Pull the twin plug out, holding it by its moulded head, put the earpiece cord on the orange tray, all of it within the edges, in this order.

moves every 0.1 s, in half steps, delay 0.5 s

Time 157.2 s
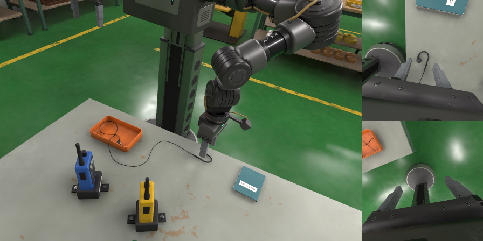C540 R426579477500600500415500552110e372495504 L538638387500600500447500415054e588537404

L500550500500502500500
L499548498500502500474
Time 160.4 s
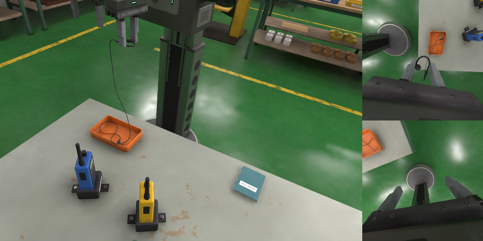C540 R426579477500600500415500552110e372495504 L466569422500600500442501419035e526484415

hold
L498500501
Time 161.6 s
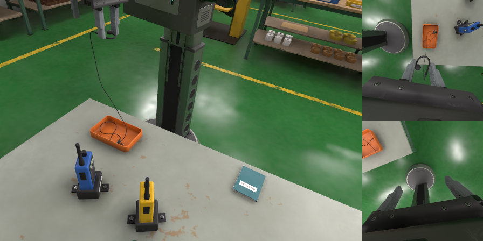C540 R426579477500600500415500552110e372495504 L459565418500600500441500419035e521482419

L414546391
L431564399498502501500
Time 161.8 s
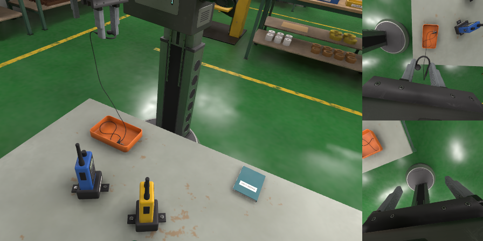C540 R426579477500600500415500552110e372495504 L459565418500600500441500419035e521482419

L457578418e434564495
L495594450
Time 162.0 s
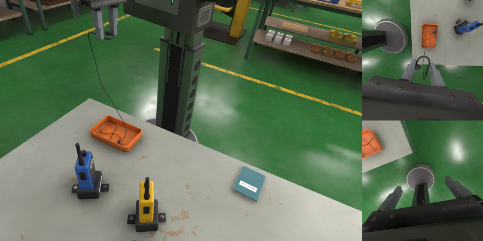C540 R426579478500600500415500552110e372495504 L457566415500600500441500419034e520482419

L524602475498502501500
L551614503
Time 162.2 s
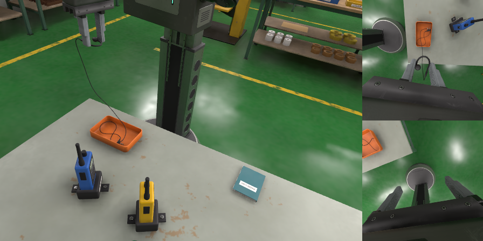C540 R426579477500600500415500552110e372495504 L449569406500600501441501419034e512485420

L568616523500504500500
L585614537e576544444
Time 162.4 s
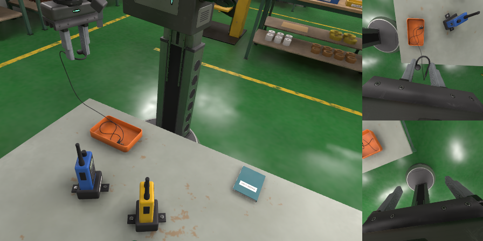C540 R425579477500600500415500552110e372495504 L443575397500600501441501419035e503492421

L597604544e579540449
L607590541500502500500e586544452
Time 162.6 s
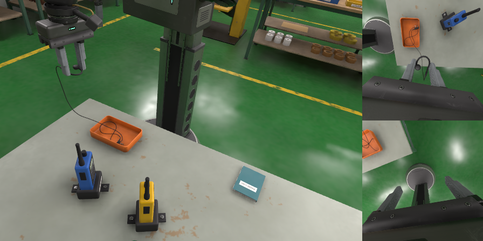C540 R425579477500600500415500552110e372495504 L442584393500600500441500420035e499497419

L611574534e595550453
L614558516500502500500e599544460
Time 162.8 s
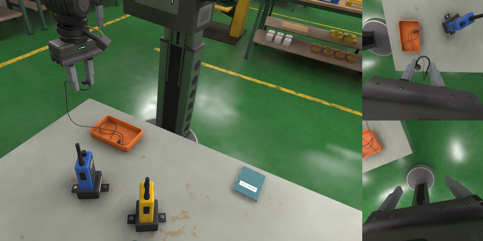C540 R426579477500600500415500552110e372495504 L447595393500600500440500420035e502503414

L614542500500502500500
L608524477e604526478
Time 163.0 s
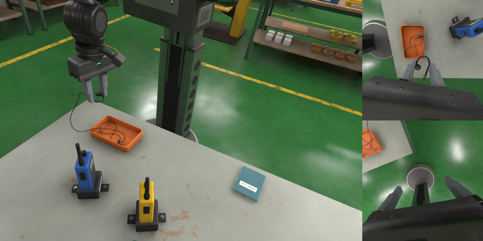C540 R426579477500600500415500552110e372495504 L458608397500600500439500421035e513509406

L601514460502502499500e605526484
L585502446502502499500e589518492
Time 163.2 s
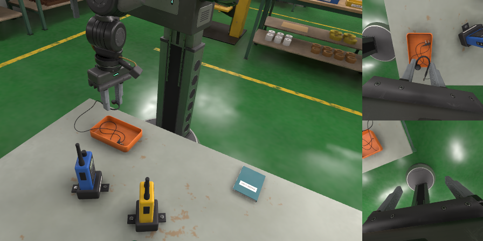C540 R426579477500600500415500552110e372495504 L465613400500600500439500421035e517511404

L563494441500504500500
L529490446
